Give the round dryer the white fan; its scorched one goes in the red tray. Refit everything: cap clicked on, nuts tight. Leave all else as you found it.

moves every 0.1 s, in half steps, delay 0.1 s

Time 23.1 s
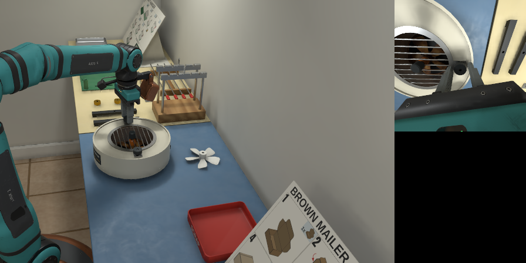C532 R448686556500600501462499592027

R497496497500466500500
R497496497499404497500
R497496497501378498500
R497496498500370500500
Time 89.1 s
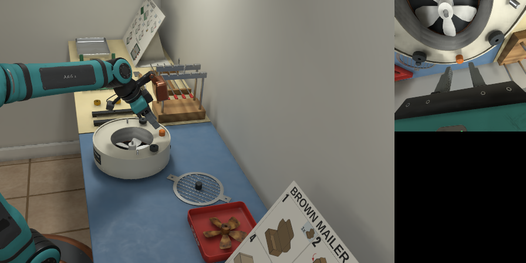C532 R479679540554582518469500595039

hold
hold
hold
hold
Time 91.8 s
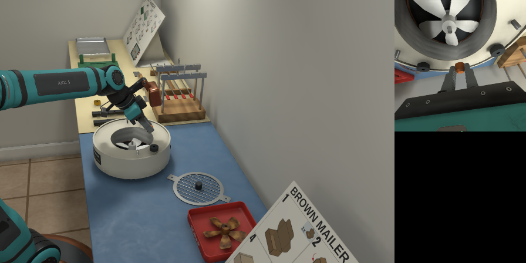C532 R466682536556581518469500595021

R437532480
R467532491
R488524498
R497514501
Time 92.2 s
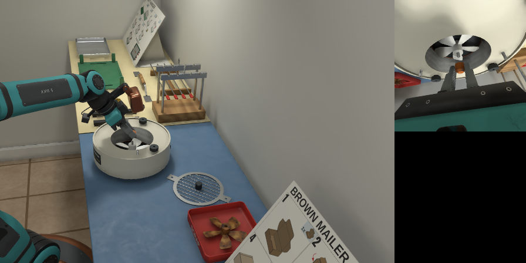C532 R456687533556581518469500595021

hold
R498502499
hold
hold
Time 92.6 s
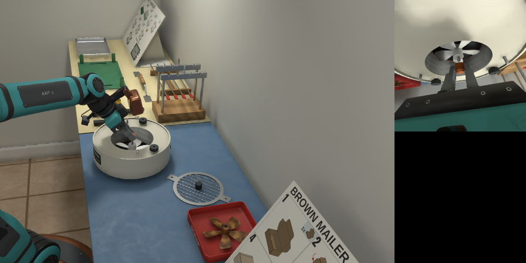C532 R456689533555581518469499595021

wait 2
R497500501
R497504501
R497506501
R500508500
R500510500
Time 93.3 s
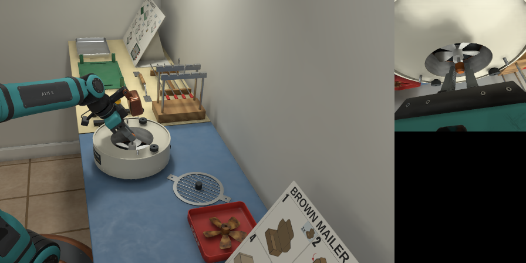C532 R456690533555581518469500595021

R500512500
R497512501
R497512501
R497512501
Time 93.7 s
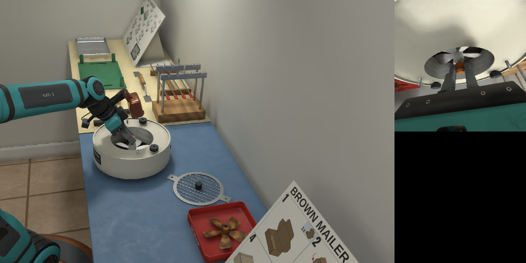C532 R456692533555581518469500595021

R498512499
R498512499
R498512499
R498514499
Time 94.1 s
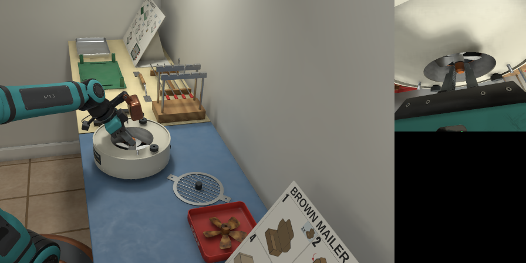C532 R456694533556581518469499595021

R497518501
hold
R497498501499500502500
hold
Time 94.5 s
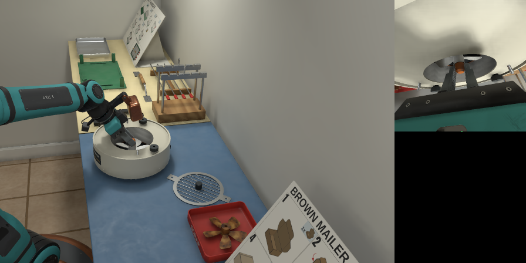C532 R456694533557580519469499595021

hold
hold
hold
hold
R498498499500500500519
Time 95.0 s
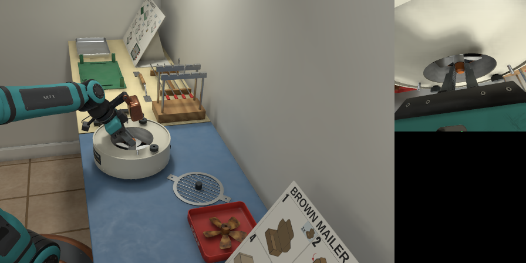C532 R456694533556581518469500595021

hold
hold
hold
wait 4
R497482501
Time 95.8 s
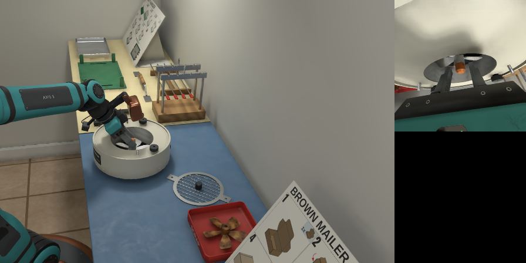C532 R456694533556581518469499595040

R497466501
R497452501
R503448497
R531452481500494500500
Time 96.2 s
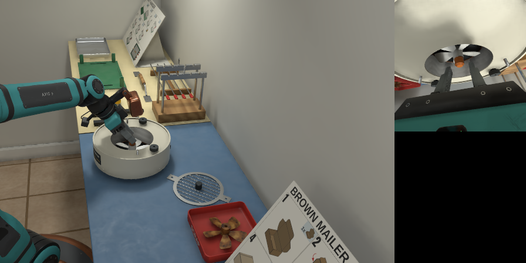C532 R456688533556581519469499595040

R560460463500488500500
R579472453500480500500
R581482450500474500500
R581490452501468498500
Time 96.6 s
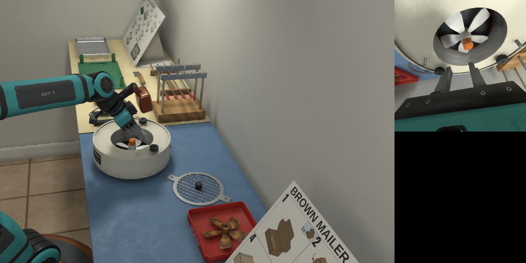C532 R467682526553581524460499592040

R583494451500468496500
R586494449500468496500
R588496446500470496500
R591498444501470498500
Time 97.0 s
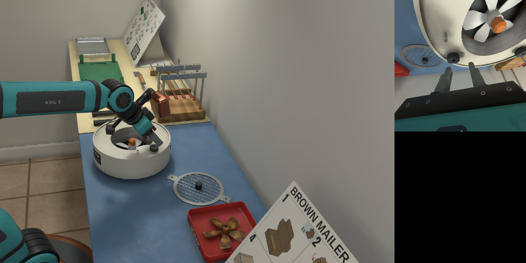C532 R481682518548581534444499583040

R595502444501470498500
R597508441500468497500
R601518438501462496500
R603532437501458496500
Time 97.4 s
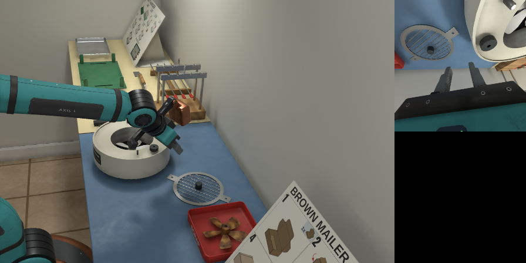C532 R497683508542580543429499571040

R599554438501456496500
R586572446500458497500
R559582462500466497500
R532574479499474498500
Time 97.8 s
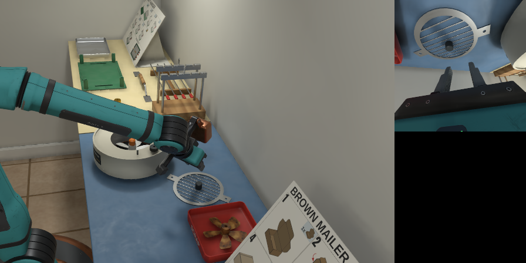C532 R513694499531579553414500551040

R509550492
R501524497500494500500
R499506498500498500500
hold
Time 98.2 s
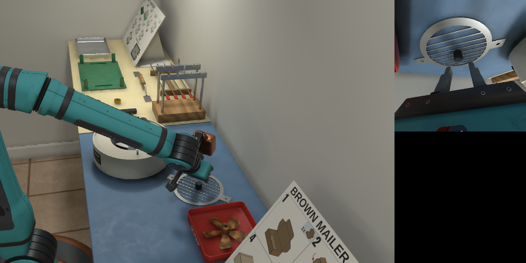C532 R514700498528579554411500546040

hold
hold
R498512501
R498524501
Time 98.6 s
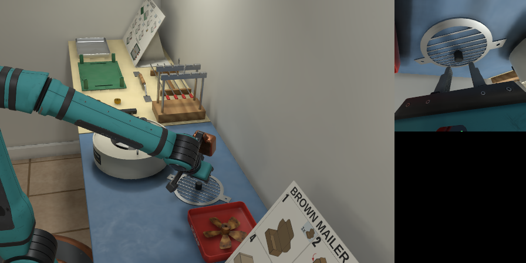C532 R514701498528579554411500546040

R498534501
R497536499
R497528499
R497518499
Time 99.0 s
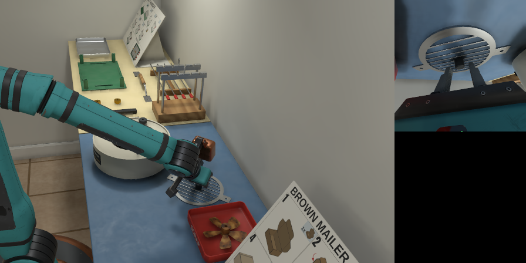C532 R514707498528579554411500546040

hold
hold
hold
R500498500500500500471
hold
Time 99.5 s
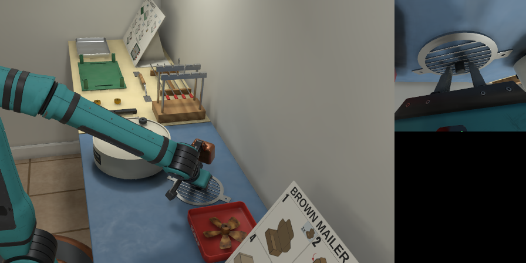C532 R514708498528579554411500546040

hold
R497498499
hold
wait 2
R498488501
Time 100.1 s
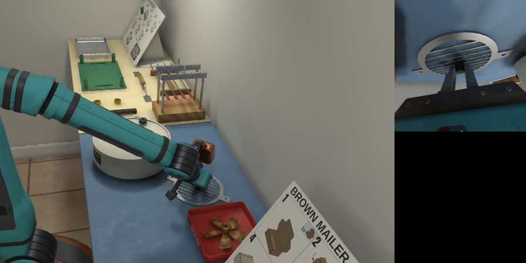C532 R514708498528579554411500546021

R498474501500502500500
R496440502500510500500
R490406503500520500500
R475380513502530499500
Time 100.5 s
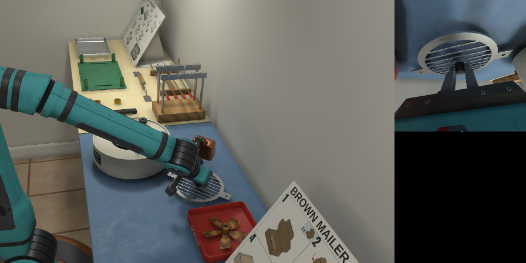C532 R514700498530579553413500550021

R458374524501534497500
R436386538501538497500
R420404549499540498500
R405430557502540499500
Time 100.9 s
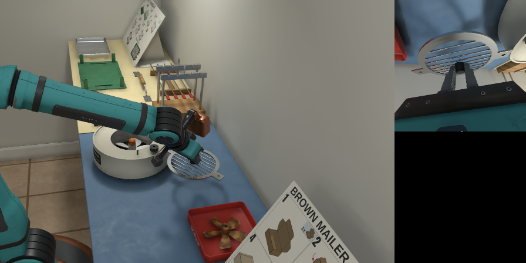C532 R505681504541579545426501567021

R397452562503536500500
R397470561503532500500
R399482560503530500500
R402490557502528501500
